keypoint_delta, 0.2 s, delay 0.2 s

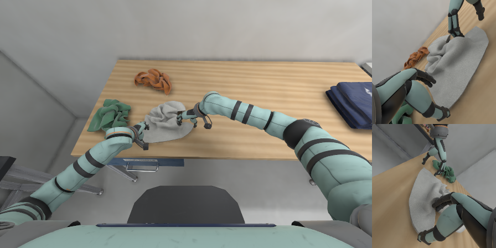R 8 570 366, 0 100 1, -97 -1 25, 60, tips 12 3 104, 18 75 105, 3 76 105. L -195 574 308, 1 100 6, -11 6 -99, 60, tips 12 -3 104, 18 -76 106, 4 -76 105. Base. Head 0 53. Camera 1409, 0 84 54, 100 0 0

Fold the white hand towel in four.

R500502501495500501503500495t499500500i500499500m500499499 L501503498500499499500499499t500500500i501500500m500500500 B500500500
